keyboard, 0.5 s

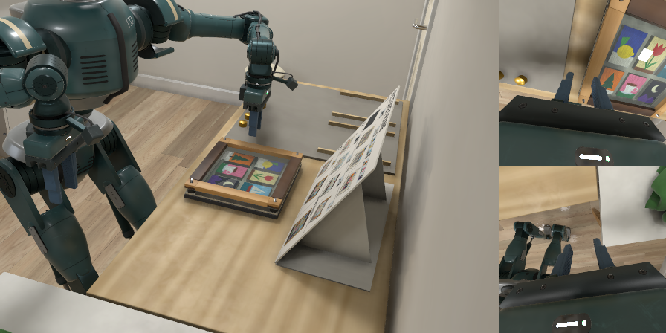R -292 529 787, 2 100 1, -25 2 -97, 40. L 58 622 1265, 0 100 0, -26 0 -97, 35. Base. Camera 1504, 4 51 86, 100 -7 0

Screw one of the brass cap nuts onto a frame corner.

L> a18 r2 w105 q12 z5
